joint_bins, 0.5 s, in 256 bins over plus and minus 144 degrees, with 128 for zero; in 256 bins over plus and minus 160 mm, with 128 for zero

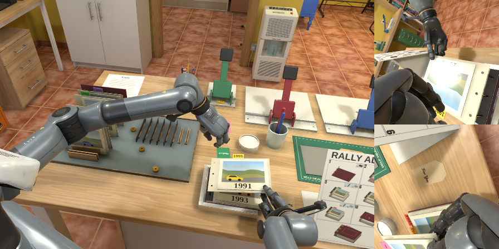R joints 17 88 -29 117 89 -28 158, 618 -289 125, 69 72 -4, 11 -17 -98, 0, tips 17 39 123, 24 54 124, 6 54 124, -14 42 56. L joints 83 30 -55 77 87 -70 -42, 658 -74 209, 34 7 -94, 9 99 11, 13, tips 17 -32 123, 25 -62 125, 6 -61 125, -13 -41 66. Torso joints 555. Base. Camera 12 -329 870, 66 37 -65, 50 -86 3

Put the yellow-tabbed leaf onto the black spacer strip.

127 127 127 127 126 129 128 0 128 128 128 128 128 128 128 128 128 128 128 128 128 128 128 128 128 128 128 35 128 128 128 128 128 128 128 128 128 128 128 128 128 128 128 128
